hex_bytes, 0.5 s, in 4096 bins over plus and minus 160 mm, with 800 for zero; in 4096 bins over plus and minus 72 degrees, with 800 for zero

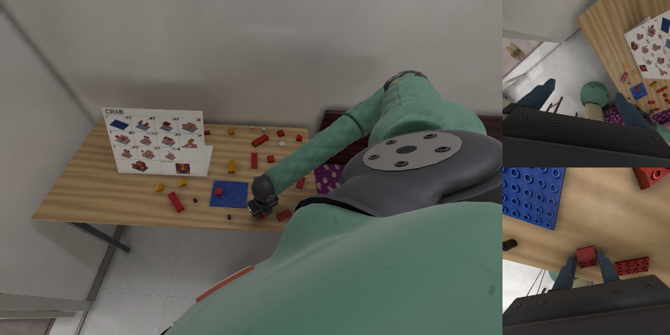R 47 810 341, 0 100 0, 88 0 48, 40. L -675 237 245, 0 100 0, 78 0 63, 110. Head -39 54. Camera 1552, 0 82 58, 100 0 0

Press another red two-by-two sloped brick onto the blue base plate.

80480B816800800800FF3800801800800800800000800800
